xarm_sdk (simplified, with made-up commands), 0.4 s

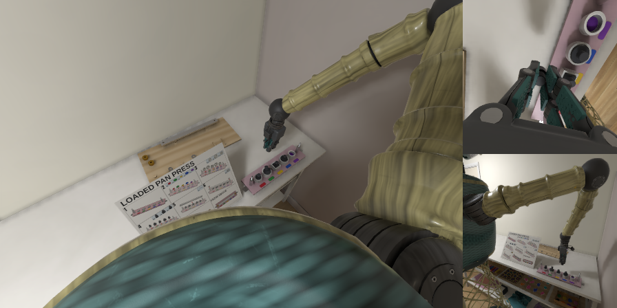R 602 -405 112, 1 0 -100, -96 -29 -1, 14. Base. Head -20 54. Camera 119 -26 855, 55 -20 -81, -34 -94 0
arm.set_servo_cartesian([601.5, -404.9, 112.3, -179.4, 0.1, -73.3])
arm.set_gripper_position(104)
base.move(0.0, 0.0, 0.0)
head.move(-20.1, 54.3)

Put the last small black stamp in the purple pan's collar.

arm.set_servo_cartesian([571.6, -501.1, 107.2, -179.6, -0.2, -73.3])
arm.set_gripper_position(61)
base.move(-0.1, 0.0, 0.0)
head.move(-20.2, 54.3)
